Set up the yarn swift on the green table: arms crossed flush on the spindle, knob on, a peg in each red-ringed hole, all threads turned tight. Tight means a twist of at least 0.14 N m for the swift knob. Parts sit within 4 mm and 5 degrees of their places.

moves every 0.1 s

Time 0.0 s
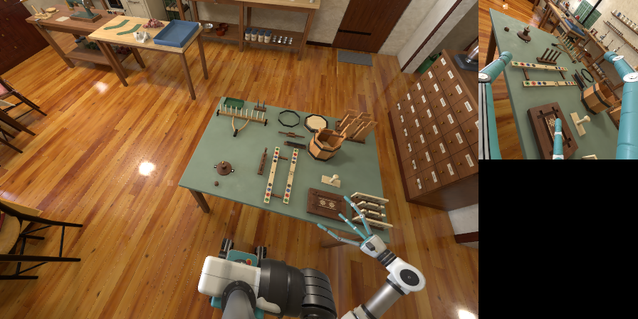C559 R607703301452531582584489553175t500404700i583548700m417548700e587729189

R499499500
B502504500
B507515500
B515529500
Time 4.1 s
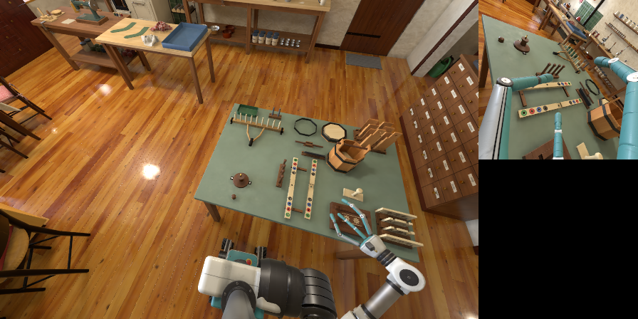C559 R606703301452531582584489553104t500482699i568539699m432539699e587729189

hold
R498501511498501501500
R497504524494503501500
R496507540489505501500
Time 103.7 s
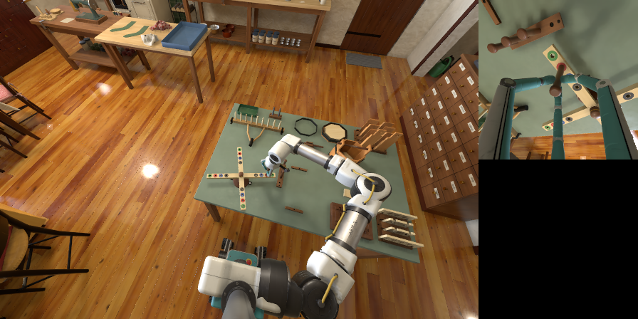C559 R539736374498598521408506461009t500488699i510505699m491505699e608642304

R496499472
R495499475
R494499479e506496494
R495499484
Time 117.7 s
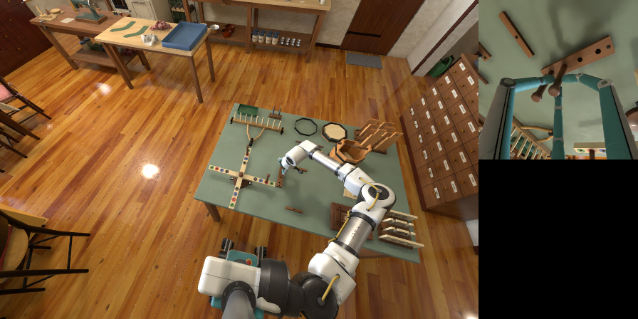C559 R568752387504595530403511478013t500487700i512507700m490506700e615650298

Rt500501500i499500500m502499499
Rt500506497i492495496m509495495
Rt500512495i484490493m517490492
R499498499t500516493i479487490m521488490
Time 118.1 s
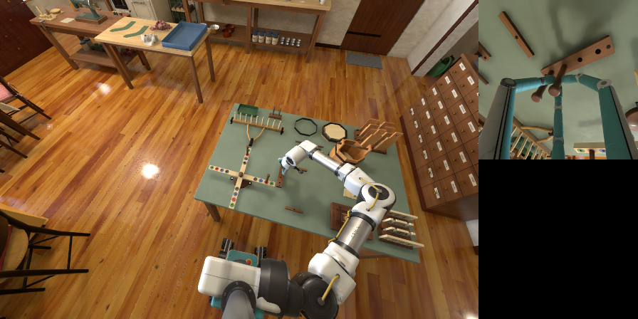C559 R568752387504595530403511478010t500488699i511507699m492505699e615650298

R499492499
R499483499
R499469499500499500500i481487491m519488491
R499457499
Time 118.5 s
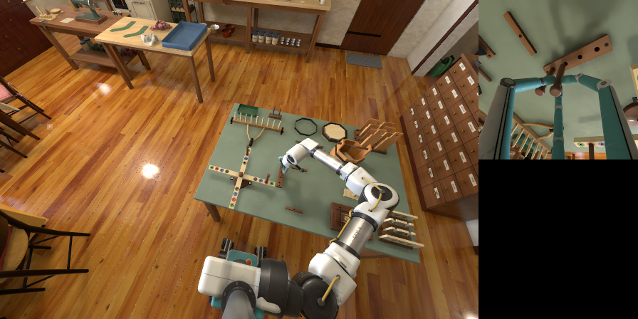C559 R568746386504595530403511478009t500489698i510507699m493505699e615648297

R499444500499496499500
R499436499498494499500e504472491
R498429500498492499500
R498428499498492500500
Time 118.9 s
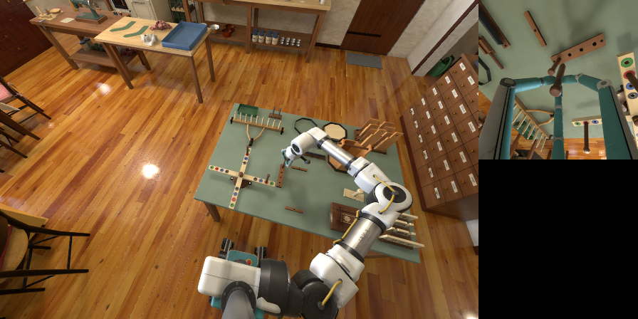C559 R568724387503596528405511471009t500489698i510506699m493505699e617639295

R496428498498492500500
R492431494498491500500
R478444485499491500500
R462459475499491500500
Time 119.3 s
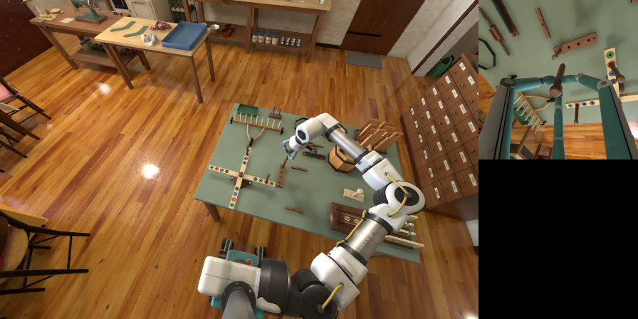C559 R566705385500596527408510462009t500488698i510506699m493505699e617630292

R449477466499492500500e494484501
R442489462498492499500e492486504
R440496460498492500500t500514495i482486491e490489507
R439500460498491500500e488493510
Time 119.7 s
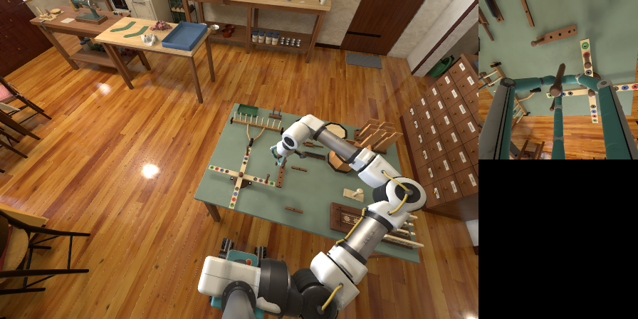C559 R548700373498597526412510453009t500488698i510506699m493505699e614625294

R440499460499491500500e486492511
R440499460499491500500e483492513
R440498460499491500500e481491514
R440499460499491501500e478493516
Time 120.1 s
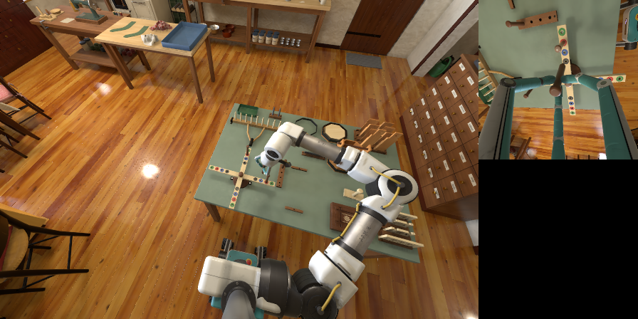C559 R525700358495597524418510443008t500488698i510506699m493505699e608622298

R440499460499491501500e474491517
R440499460499492501500
R440499459499492501500
R440501460499491501500
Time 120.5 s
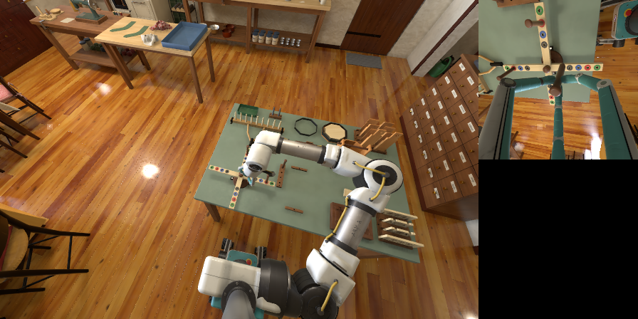C559 R505699344492597523424509436008t500488698i510506699m493505699e597618305

R443510462499491500500
R449522466499491500500
R464541476499491500500
R480555486499492501500
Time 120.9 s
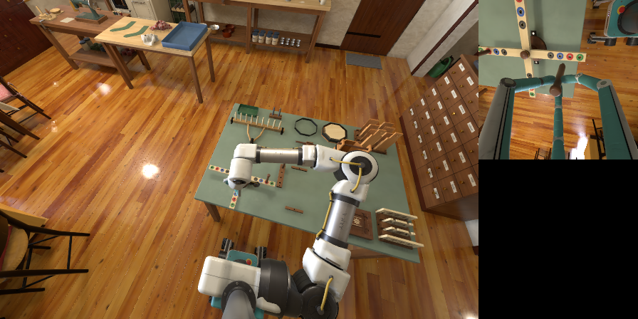C559 R490709334490597521432509428008t500488698i510506699m493505699e585618313

R492558494499493501500e495531514
R498551497499494501500e500528510
R499539498500495501500i481486491m518487491e502520506
R499529498e501518505
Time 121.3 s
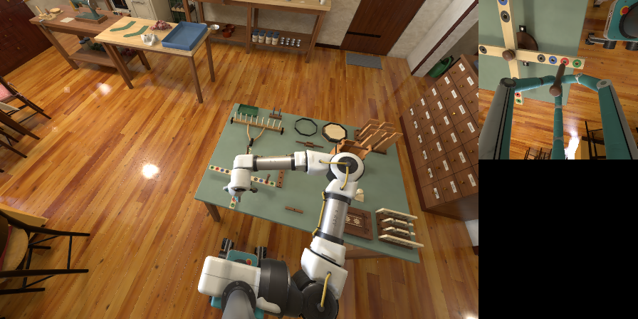C559 R489726333487597519436507423008t500488698i510506699m493504699e583628317

R499518499e501512503
R499510500e500508502
Re502503500
R499501499
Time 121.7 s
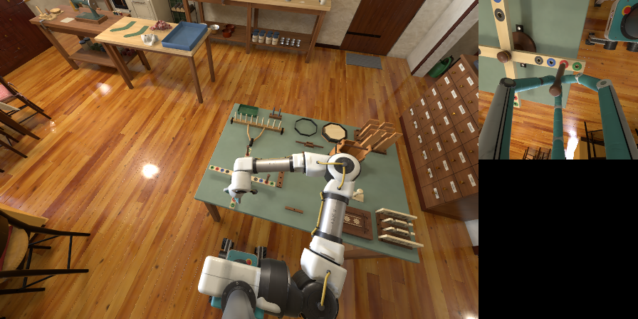C559 R489730333487597519437507423009t500488698i510506699m493504699e582631318

hold
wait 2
R498500500
R496502500498500500500
R495503501
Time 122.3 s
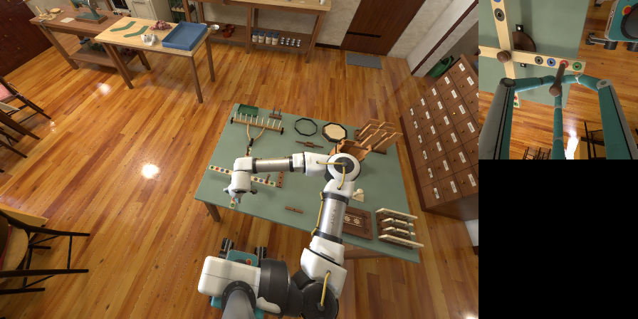C559 R489730333487597519437507423009t500488698i510506699m493504699e582631318

R496503501498500499500i482485490
R497502500
R498502499
R498502499
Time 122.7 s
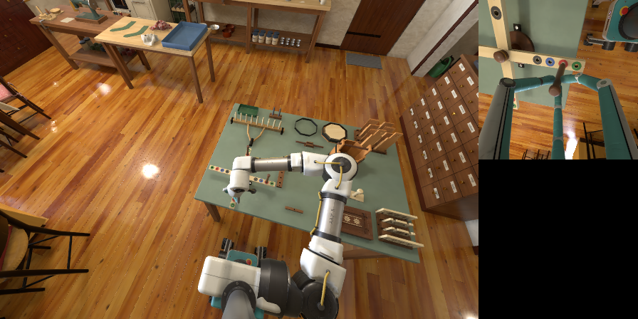C559 R488731333488598517437506423008t500487698i510505698m493504699e581632319

R499503499
R499504499
R499506499
R499506499
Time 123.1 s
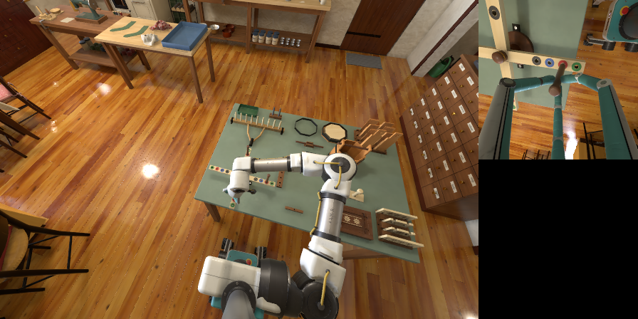C559 R488732333488598517437506423008t500487698i510505698m493504699e580633319

R499507499
R499506499
R499506499
R499505499
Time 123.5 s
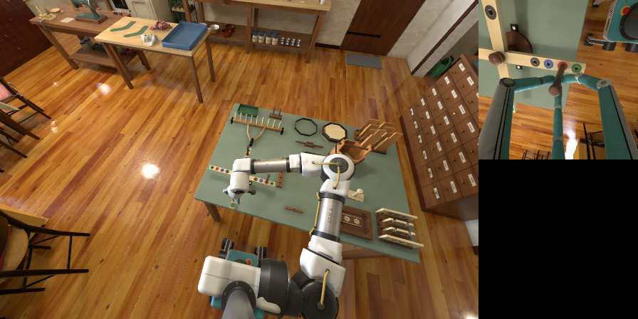C559 R488735333488598517437506423008t500487698i510505698m493504699e580634319

hold
hold
hold
Rt500514496i484487492m515489493
R499497500t500506498i493494497m507495497
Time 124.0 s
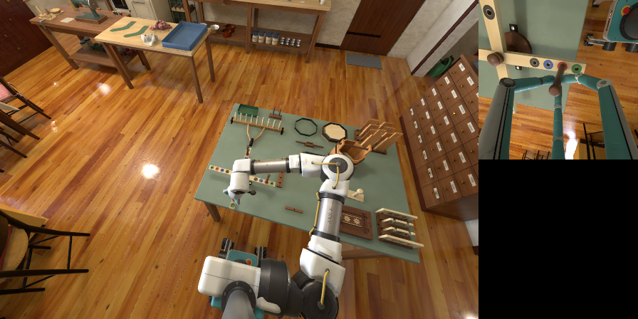C559 R488736333488598517437506423009t500487699i510505698m493504699e580635319

R499495500t500499500i500501500m500501500
R498491500i501501500m499501500
R498483499t500499500i501501500m499501500
R499472499t500498500i502500500m498501500
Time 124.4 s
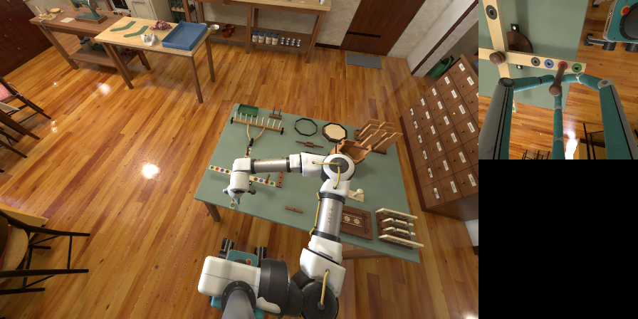C559 R488734333488598517437506423013t500485699i512506699m491505699e580634319

R503456502t500496500i503501500m497502500
R509447506501502500500t500490500i508505500m489506500
R524455517502505500500t500492500m489506500e526477481
R538472528503508499500
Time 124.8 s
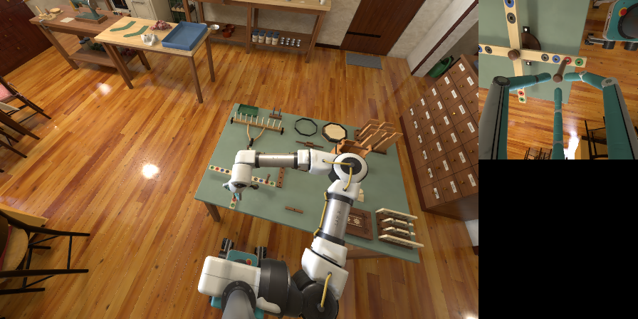C559 R490720335488598518436506423026t500478699i517509699m485509699e586626315

R550488536504510499500
R554496540506510499500i501501500
R556499540507511499500
R556500540507511499500
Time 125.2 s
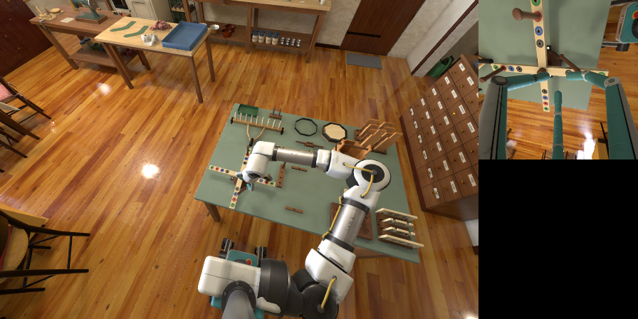C559 R509716349491596525427511433035t500476699i521512699m479512699e598625307

R555499540506511499500
R555499541505511500500e528506479
R555499541505511500500
R555500541504511499500
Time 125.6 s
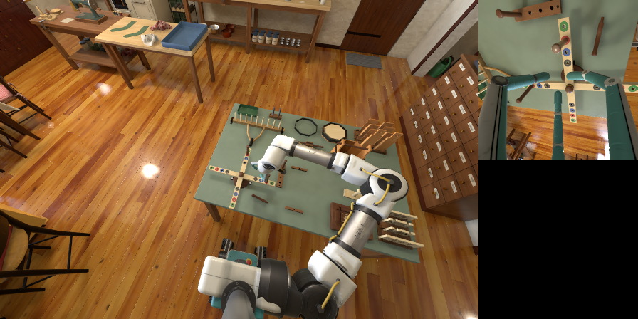C559 R528716364495595532419515443036t500476699i521512699m479512699e608627300

R554499541503511499500
R555500541502511499500
R555499541502511499500
R555499541501511500500e509507493
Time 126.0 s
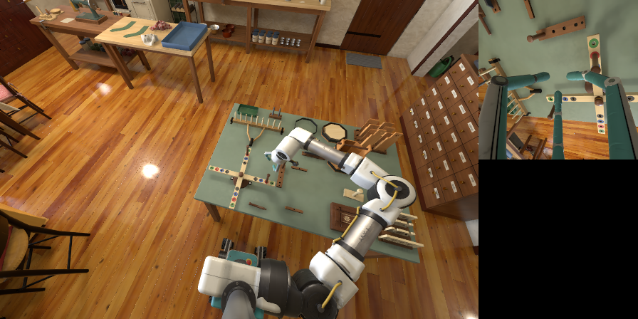C559 R548716379500594535412517455036t500476699i521512699m479512699e614631296

R555498542501511500500e505507497
R553502541499511500500
R545517535499511500500
R534536526498510501500
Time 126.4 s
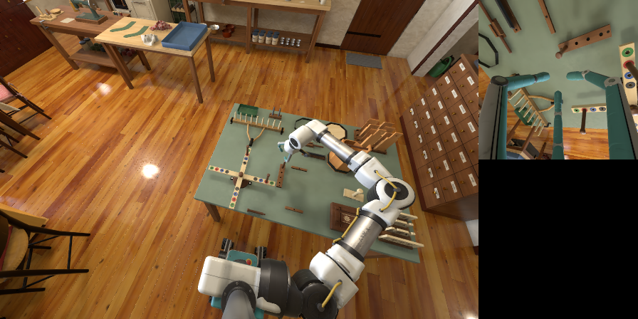C559 R566717393504594533407516466036t500475699i521512699m479512699e614634297

R519553515498510502500
R508562506498509503500
R501561501499507502500
R499554499
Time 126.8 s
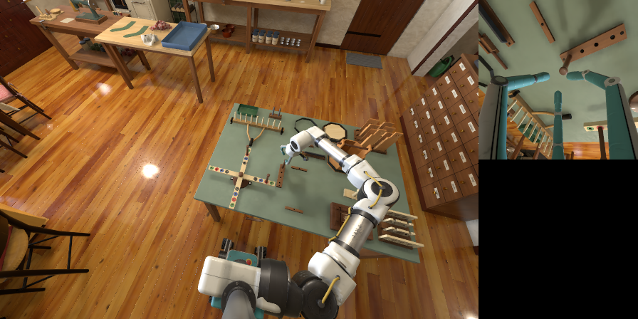C559 R571737396504595530404512476036t500475699i521512699m479512699e612644300

R498543499
R498534498e496517505
R498523499e497510503
R499515499
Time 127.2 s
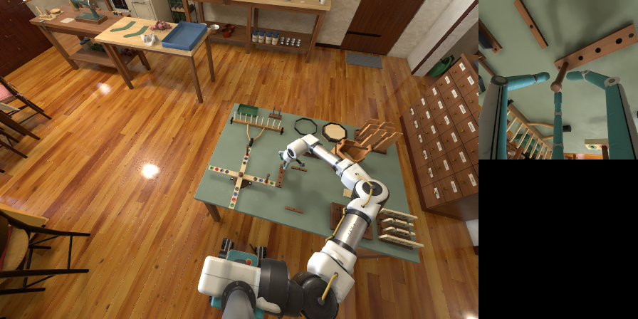C559 R571750396505595530403512477036t500475699i521512699m479512699e611650302

R499507499
hold
hold
R498499499
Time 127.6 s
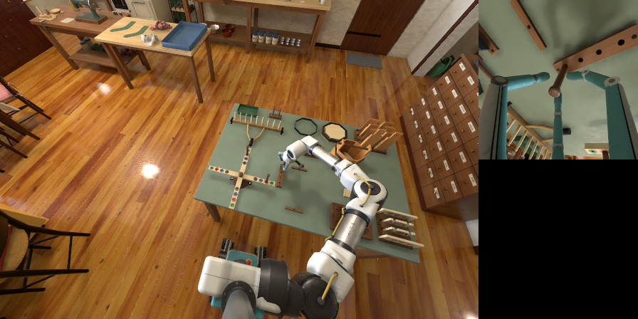C559 R571752396505595530403512477036t500475699i521512699m479512699e610651302

hold
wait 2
Rt500501500i498499500m502499500
Rt500504500i497498500m504498500
Ri497498500
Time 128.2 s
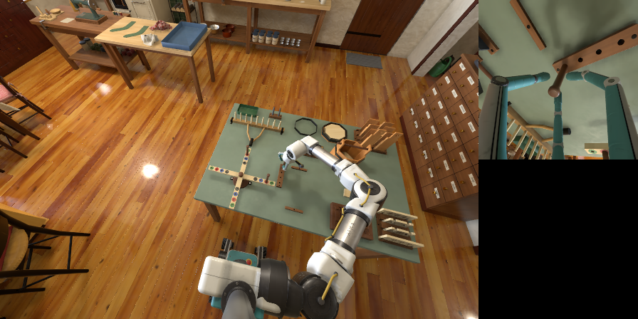C559 R571752396505595530403512477032t500477699i519511699m480511699e610651302

Rt500504500i497498500m504498500
Rt500503500i497498500m504498500
Rt500503500i497498500m504498500
Rt500503500i497498500m504498500
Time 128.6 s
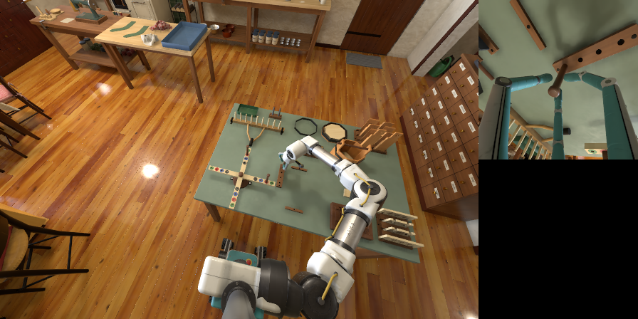C559 R571752396504595530403512477023t500482699i516509699m485508699e610651302

Rt500503500i497498500m504498500
Rt500503500i497498500m504498500
Rt500503500i497498500m504498500
Rt500503501i497499501m504498501
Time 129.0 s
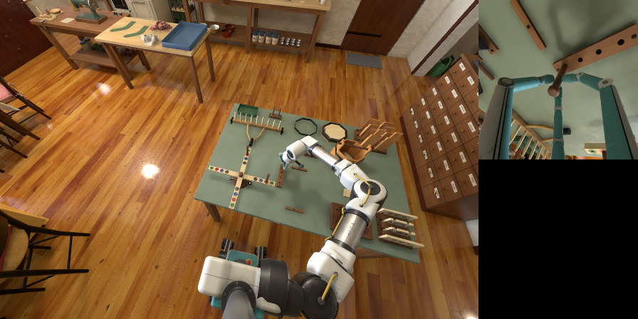C559 R571752396504595530403512477014t500486699i512507699m490506699e610651302

Rt500503500i496498500m504498500
Rt500502500i497499499m503498499
Rt500508496i489494495m511493494
Rt500514495i482490492m518489491
